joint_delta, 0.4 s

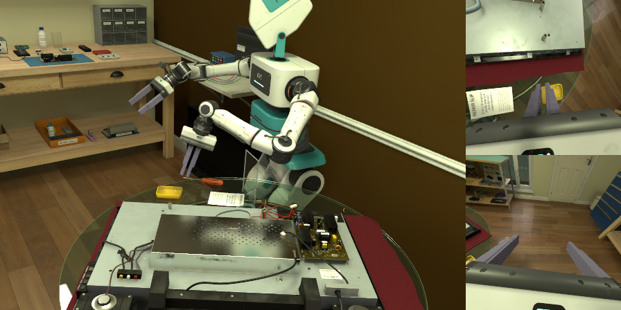R joints 70 41 -64 108 -145 72 55, 648 -158 267, 81 11 -57, 13 -99 0, 128. L joints 56 45 -50 105 -125 96 117, 537 253 136, 33 2 -94, 90 -31 31, 11. Torso joints 307. Base. Camera 923 1664 888, -34 -84 -42, -94 35 6

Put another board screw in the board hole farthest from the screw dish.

R500501500500500499500500 L547320438275529539450500 B500500500
